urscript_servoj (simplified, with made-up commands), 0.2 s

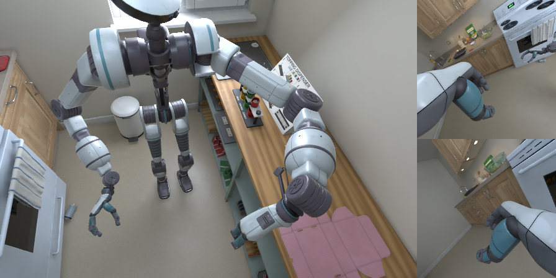R joints -18 38 -18 101 104 44 9, 465 -400 743, 90 28 -34, 34 -93 12, 72, tips 22 12 153, 30 104 155, 6 104 154. L joints 91 40 -68 81 104 -77 -38, 756 134 1233, 0 0 -100, -22 98 0, 47, tips 22 -24 153, 30 -91 155, 6 -91 154. Torso joints 562. Base. Camera 875 -89 2012, -52 22 -83, 29 95 7
right: servoj([-0.3179, 0.6608, -0.3184, 1.7610, 1.8144, 0.7665, 0.1548])
right: rq_move(101)
right: set_thumb([0.022, 0.012, 0.153])
right: set_index([0.030, 0.104, 0.155])
right: set_middle([0.006, 0.104, 0.154])
left: servoj([1.5834, 0.6926, -1.1783, 1.4124, 1.8129, -1.3384, -0.6649])
left: rq_move(155)
left: set_thumb([0.022, -0.024, 0.153])
left: set_index([0.030, -0.091, 0.155])
left: set_middle([0.006, -0.091, 0.154])
set_torso([0.562])
set_base([0.000, 0.000, 0.0000])

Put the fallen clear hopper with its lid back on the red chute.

right: servoj([-0.3781, 0.6471, -0.3068, 1.7611, 1.8349, 0.8577, 0.1607])
right: rq_move(100)
right: set_index([0.030, 0.105, 0.155])
left: servoj([1.5804, 0.6913, -1.1801, 1.4099, 1.8130, -1.3384, -0.6663])
left: rq_move(156)
left: set_thumb([0.021, -0.025, 0.153])
set_base([0.000, 0.000, 0.0002])
